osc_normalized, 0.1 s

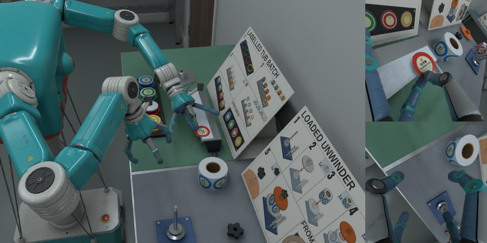R 384 -349 157, 31 -6 -95, 29 -95 15, 93, tips 0 -53 123, 53 0 123, 0 53 123, -53 0 123. L 548 -178 66, 35 -79 -50, 12 -49 86, 0, tips 0 4 123, 96 0 108, 0 -6 124, -96 0 109. Base. Camera 332 -1064 883, 14 74 -66, 98 -18 2

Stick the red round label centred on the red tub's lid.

[0.000, 0.000, 0.000, 0.000, 0.000, 0.000, -0.48, 0.000, 0.000, 0.000, 0.000, 0.000, 0.000, 0.000, 0.000, 0.000, 0.000, 0.000, 0.000, -0.002, 0.004, 0.009, 0.000, 0.000, 0.000, 0.99, 0.000, -0.048, -0.075, -0.007, 0.000, 0.001, 0.000, 0.039, -0.118, 0.007, 0.000, 0.007, 0.000, 0.000, 0.000]
